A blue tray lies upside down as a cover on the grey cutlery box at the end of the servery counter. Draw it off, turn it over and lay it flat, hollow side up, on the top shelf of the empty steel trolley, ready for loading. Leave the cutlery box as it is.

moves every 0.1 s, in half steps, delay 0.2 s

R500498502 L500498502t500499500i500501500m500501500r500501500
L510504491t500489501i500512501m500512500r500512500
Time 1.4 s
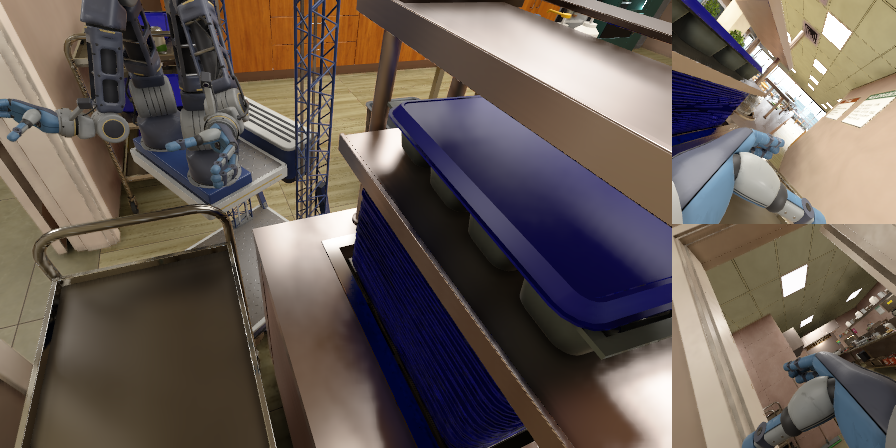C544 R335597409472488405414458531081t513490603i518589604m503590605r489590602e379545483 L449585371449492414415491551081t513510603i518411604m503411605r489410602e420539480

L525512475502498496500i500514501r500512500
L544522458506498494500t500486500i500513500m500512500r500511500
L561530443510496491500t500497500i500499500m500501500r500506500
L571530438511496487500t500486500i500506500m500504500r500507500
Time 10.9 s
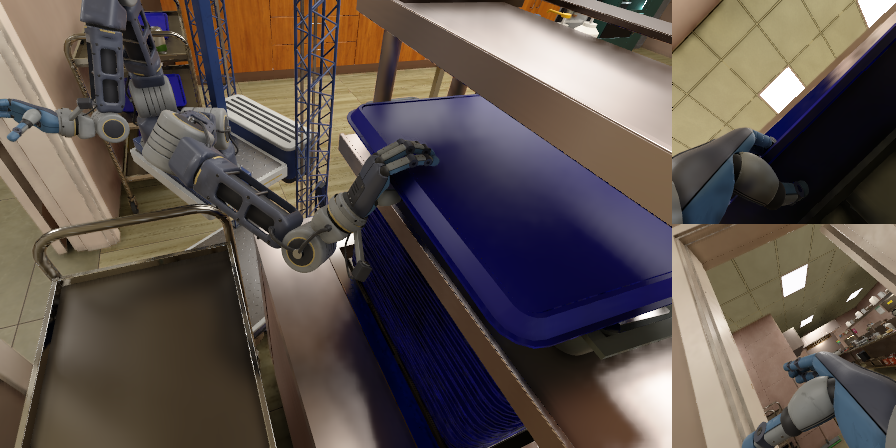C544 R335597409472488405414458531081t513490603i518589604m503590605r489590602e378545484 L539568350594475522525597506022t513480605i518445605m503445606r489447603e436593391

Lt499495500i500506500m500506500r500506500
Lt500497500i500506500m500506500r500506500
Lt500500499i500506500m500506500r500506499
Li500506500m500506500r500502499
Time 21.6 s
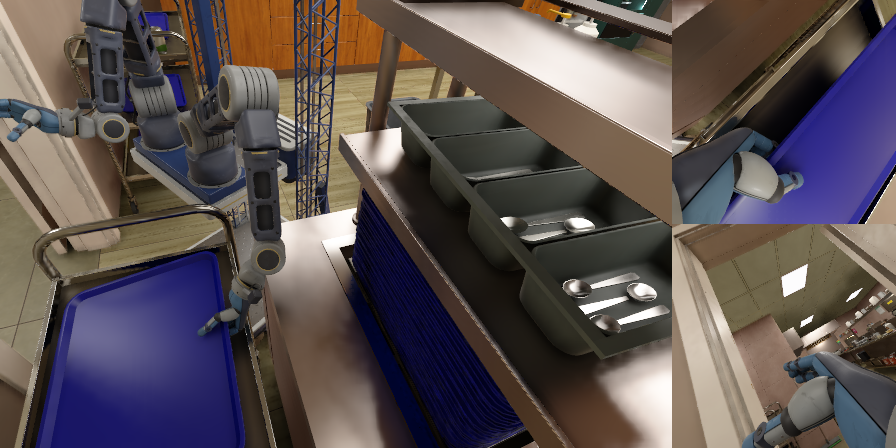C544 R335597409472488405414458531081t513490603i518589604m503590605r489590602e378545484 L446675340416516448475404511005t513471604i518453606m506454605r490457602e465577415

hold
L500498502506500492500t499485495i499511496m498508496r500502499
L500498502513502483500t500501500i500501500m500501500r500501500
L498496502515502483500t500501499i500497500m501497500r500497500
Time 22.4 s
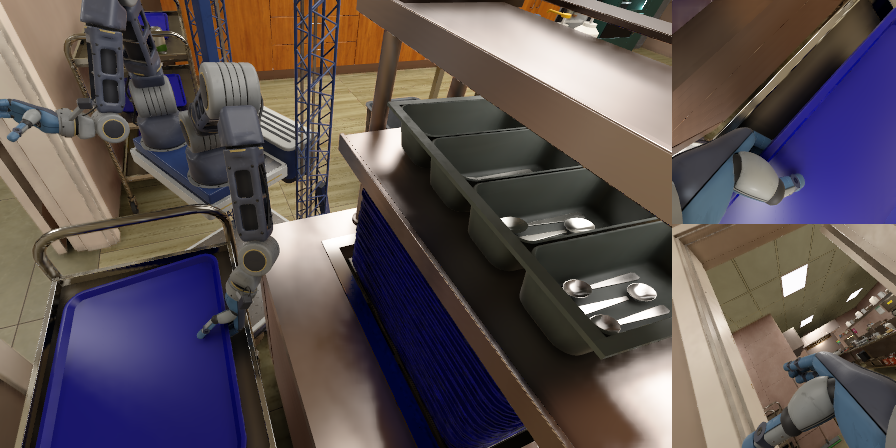C544 R335597409472488405414458531081t513490603i518589604m503590605r489590602e379545483 L445676340420538453459409496016t513475603i518446606m507447606r490449603e452572411

L500496502517500479500i499481497m496482498r501484498
L500496502515500479500t500504500i499489497m497495500r500495499
L498496500517502479500i499496499m498501501r500501501
L498498500517502479500i500501500m499504501
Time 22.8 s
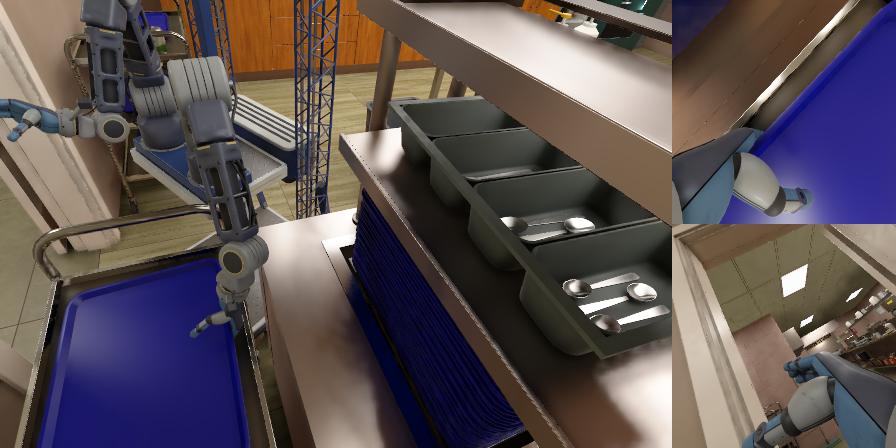C544 R335597409472488405414458531081t513490603i518589604m503590605r489590602e379545484 L446677340427554459446417486056t512492605i517420603m504425604r490427601e440570407

L498498500517502479500i500504501
L498498500519500479500i500505502r500502500
L498498500517500479500i500506502r500503500
L500500502515500477500i501507502
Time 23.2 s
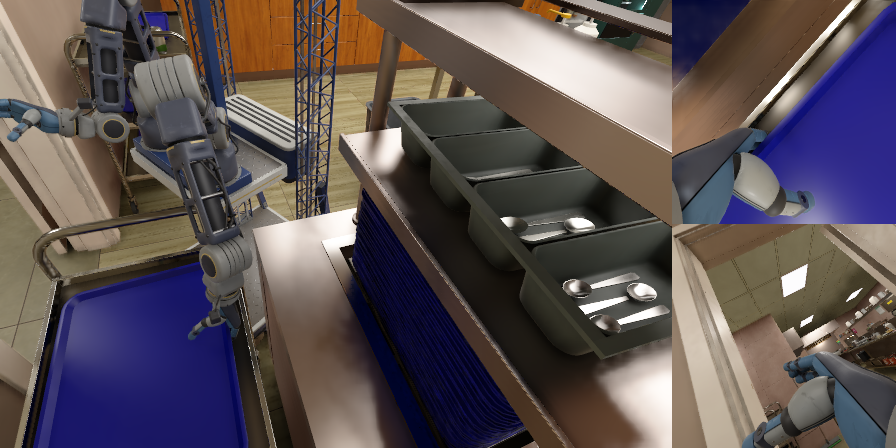C544 R335597409472488405414458531081t513490603i518589604m503590605r489590602e378545484 L446677340436570468434428476054t513492604i517422603m503429605r490428602e429571404

L504500504513500475500i501507501
L506500504511500473500i501506501
L506502504509500473500i500505501
L506500504509500473500
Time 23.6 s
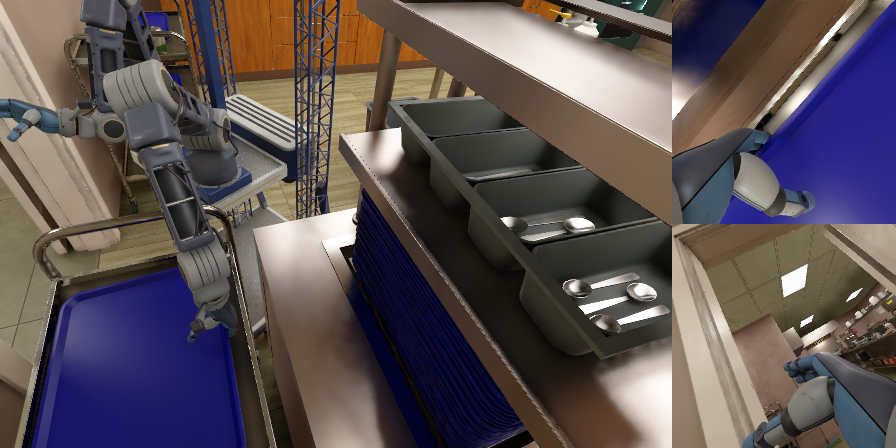C544 R335597409472488405414458531081t513490603i518589604m503590605r489590602e378545484 L446678340447581475425441470051t513492604i518428605m503429605r490430602e418574401

L508500506511500473500
L508500506509500475500i500502500r500499500
L508500506507500482500
L512498505505500488500
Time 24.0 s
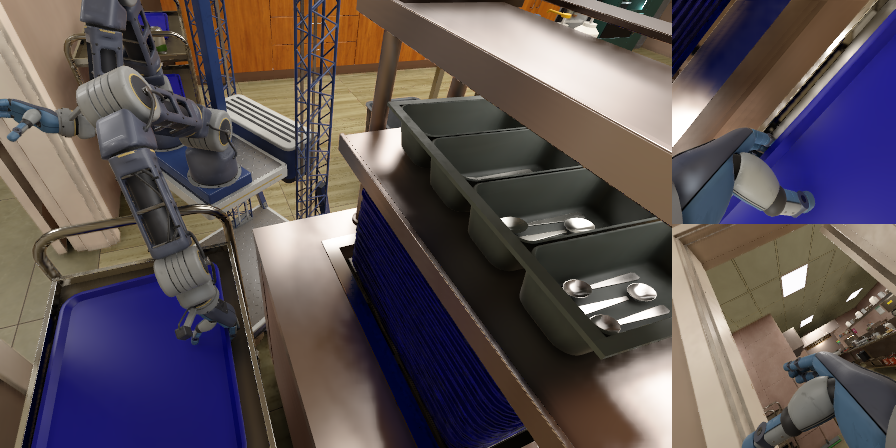C544 R335597409472488405414458531081t513490603i518589604m503590605r489590602e378545484 L448680341464591481415459467050t513492604i518430606m503429605r490430602e407578399

L514498507502500492500
L517496509i500502499
L517492509
L519482509500500504500i500500499
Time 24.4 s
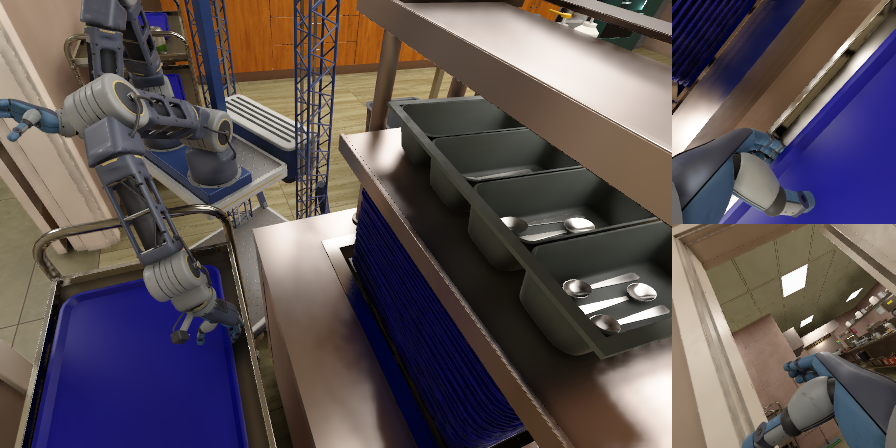C544 R335597409472488405414458531081t513490603i518589604m503590605r489590602e378545484 L452680342472594483412467466049t513492604i518431606m503429605r490429602e405579398

L517466509498500508500i500498500
L517438511495500516500m500498500
L515414515491502523500
L513400517489502527500i500499500
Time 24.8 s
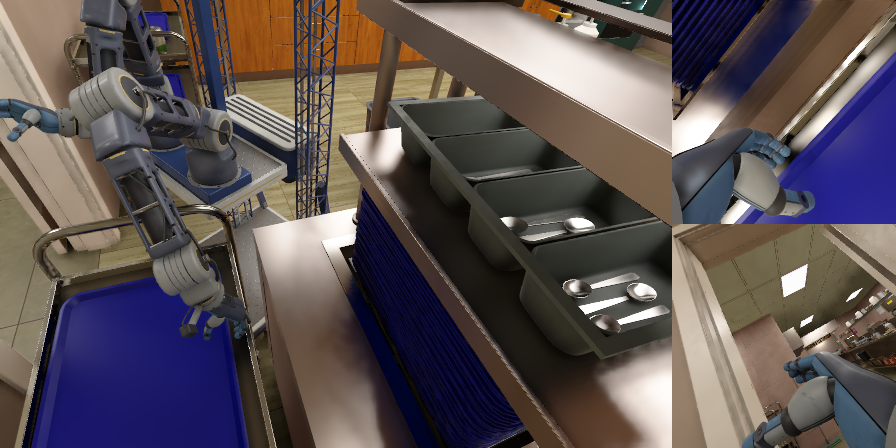C544 R335597409472488405414458531081t513490603i518589604m503590605r489590602e379545484 L455675343467593482414463466049t513492604i518431605m503430605r490429602e410573402

L511398517488500529500
L513404517490500529500
L511420515491500527500
L506454508495500516500
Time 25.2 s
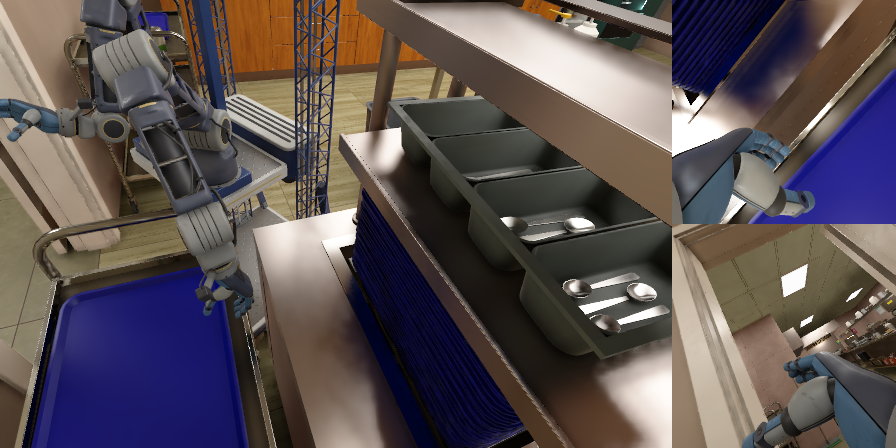C544 R335597409472488405414458531081t513490603i518589604m503590605r489590602e379545483 L457653347450583475423444470050t513492604i518430605m503429605r490429602e421560414

L502484504
hold
hold
hold
